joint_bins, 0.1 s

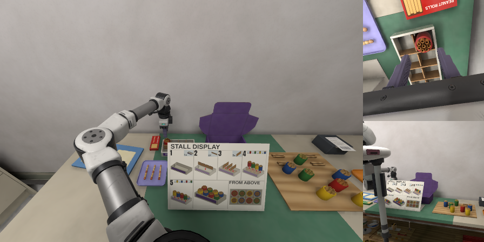R joints -49 100 95 79 79 88 60, 829 100 982, -1 1 -100, 100 2 -1, 49. Torso joints 673. Base. Camera 258 0 1481, 81 0 -58, 0 -100 0

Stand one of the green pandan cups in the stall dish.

128 128 128 128 128 128 127 114 128 128 124 128
